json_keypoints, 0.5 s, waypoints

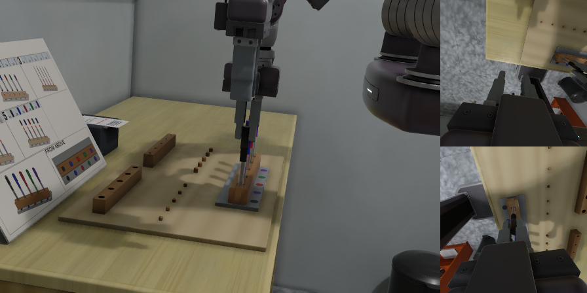R 359 108 147, 1 0 -100, 100 2 1, 14. L 346 321 256, 0 0 -100, 1 -100 0, 34. Base. Camera 256 1071 369, 15 -96 -25, -98 -17 9
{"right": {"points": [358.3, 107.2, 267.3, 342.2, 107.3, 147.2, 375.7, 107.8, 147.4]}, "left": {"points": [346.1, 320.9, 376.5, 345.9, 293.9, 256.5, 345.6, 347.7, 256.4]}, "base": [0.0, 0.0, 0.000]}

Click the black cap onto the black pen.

{"right": {"points": [358.6, 106.9, 267.0, 332.4, 106.6, 146.9, 386.0, 107.4, 147.1]}, "left": {"points": [347.2, 321.3, 376.1, 346.9, 294.2, 256.1, 346.6, 348.1, 256.0]}, "base": [0.1, 0.0, 0.001]}
